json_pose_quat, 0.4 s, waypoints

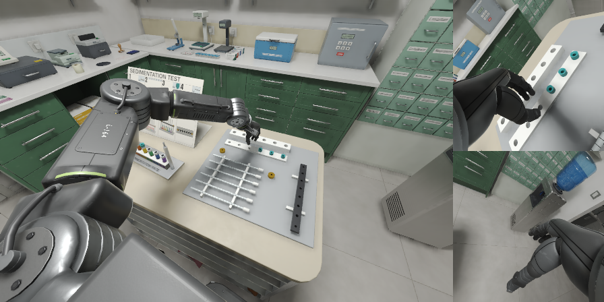R 416 -340 1116, 0 0 -100, 88 -48 0, 81, tips 13 -10 103, 18 89 104, 3 90 105, -11 90 102, -24 88 86. L 630 203 942, 2 0 -100, -97 23 -2, 24, tips 13 -21 105, 20 -58 106, 5 -57 105, -8 -34 55, -18 -33 50. Base. Head 29 45. Camera 125 39 1397, 62 35 -71, 49 -87 0
{"right": {"position": [0.416, -0.340, 1.116], "rotation": [0.002, 0.861, 0.509, 0.001], "gripper": 0.081, "thumb": [0.013, -0.010, 0.103], "index": [0.018, 0.089, 0.104], "middle": [0.003, 0.090, 0.105], "ring": [-0.011, 0.090, 0.102], "little": [-0.024, 0.088, 0.086]}, "left": {"position": [0.630, 0.203, 0.942], "rotation": [0.007, -0.621, 0.784, -0.004], "gripper": 0.024, "thumb": [0.013, -0.021, 0.105], "index": [0.020, -0.058, 0.106], "middle": [0.005, -0.057, 0.105], "ring": [-0.008, -0.034, 0.055], "little": [-0.018, -0.033, 0.050]}, "base": [0.000, 0.000, 0.000], "head": [0.511, 0.780]}

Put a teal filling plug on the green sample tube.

{"right": {"position": [0.416, -0.341, 1.116], "rotation": [0.002, 0.860, 0.509, 0.001]}, "left": {"position": [0.655, 0.165, 0.895], "rotation": [0.000, -0.585, 0.811, 0.003], "thumb": [0.012, -0.021, 0.105], "ring": [-0.008, -0.034, 0.054]}, "head": [0.510, 0.780]}
